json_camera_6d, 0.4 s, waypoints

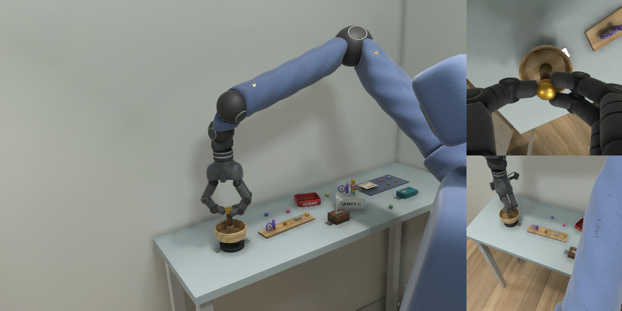R -15 179 1218, 7 95 30, 99 -4 -13, 13, tips 0 -19 158, 15 17 159, -15 17 159. Camera 1505, -8 -95 -30
{"arm": {"position": [-0.015, 0.179, 1.218], "rotation": [0.108, -0.307, 0.946, 0.991, -0.038, -0.126], "gripper": 0.013, "thumb": [0.000, -0.019, 0.158], "index": [0.015, 0.017, 0.159], "middle": [-0.015, 0.017, 0.159]}}

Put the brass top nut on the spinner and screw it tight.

{"arm": {"position": [-0.015, 0.178, 1.219], "rotation": [0.748, -0.255, 0.613, 0.660, 0.184, -0.728], "gripper": 0.000, "thumb": [0.000, -0.010, 0.152], "index": [0.015, 0.008, 0.155], "middle": [-0.015, 0.009, 0.155]}}
